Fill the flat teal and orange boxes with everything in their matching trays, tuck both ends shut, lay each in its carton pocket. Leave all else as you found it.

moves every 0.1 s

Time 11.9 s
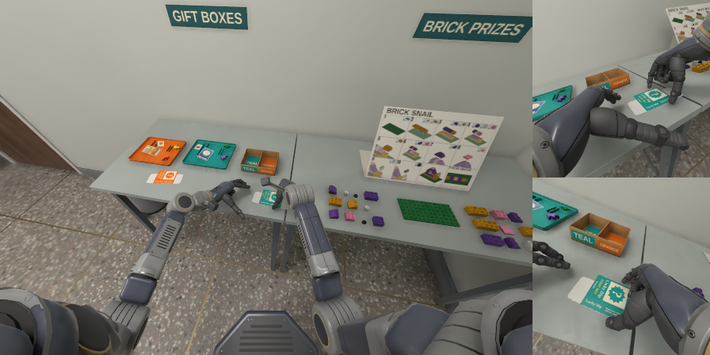C549 R510658362467594508525501597052t515501625i515592625m506543574r490540566l479539560e540631259 L475656358556582508468531410096t587522593i521394624m504394625r491462559l479462554e422628256 E500549

R501502499
hold
hold
R500500499
R500501499
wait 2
Rt500508500i501491500 L500500499
Rt500511500i501487500
Rt499511500i500487500
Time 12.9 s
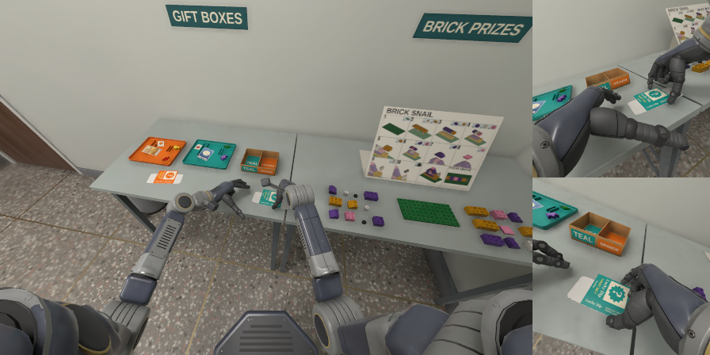C549 R510658362467594508525501597043t516506625i515586625m506543574r490540566l479539560e540631258 L475656358556582508468531410096t587522593i521394624m504394625r491462559l479462554e422628256 E500549

Rt499511500i499488500
Rt499510500i499488500
Rt500502500i500497500
Rt500506499i501492499m500500497r500500498l500500498 L501499499
Rt501510499i502490498r500500497l501500497
R501501499501500500500i501490499m500500497r500500497
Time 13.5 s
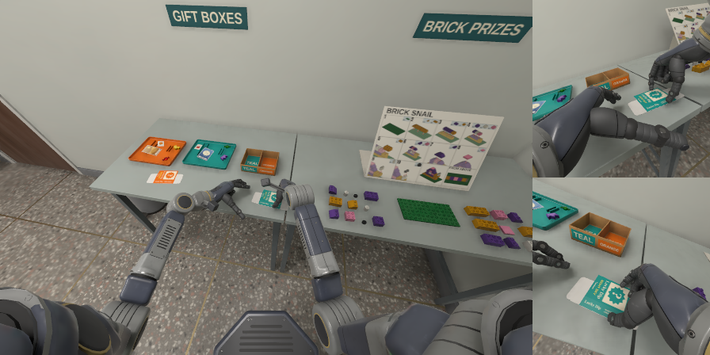C549 R510658362467594508525500597038t515509624i515580625m506544572r490540564l479539558e540631258 L475656358556582508468531410096t587523593i521394624m504394625r491462559l479462554e422628256 E500549

R500500498503500500500m500500497r500500497l501501497
R500500498505500499500m500500497r500500497
R500499498506500498500
R500500498506500498500m500500497r500500497l500500498
R500500498506500499500
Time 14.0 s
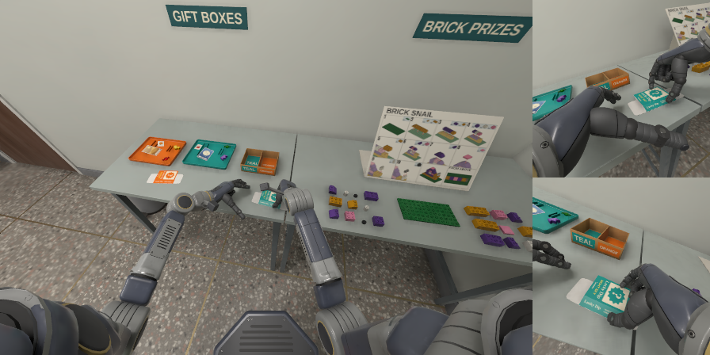C549 R510657362469594516525492596037t515509624i515579625m506544568r490540560l479540555e542632255 L475656358556582508468531410096t587523593i521394624m504394625r491462559l479462554e422628256 E500549

R500500498505500499500m500500497r500501497l500500498
R500500498505500498500
R500500499506500498500m500500497r500501498l500501498
R500501499506500498500
R501501498506500499500
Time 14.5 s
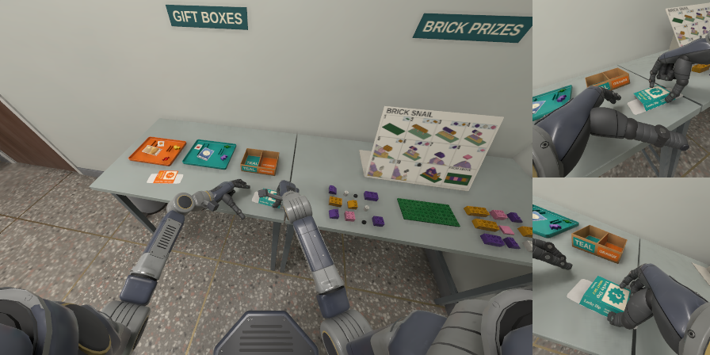C549 R510656362471592525525482595035t516510624i515577625m506544564r490541557l478541552e544633251 L475656358556582508468531410096t587523593i521394624m504394625r491462559l479462554e422628256 E500549

R501501498506500499500m500501499r499501499l500501499
R501501498506500498500
R500501498506500498500
R500501499505500499500t498506500i501492499m500501500r500501499
hold
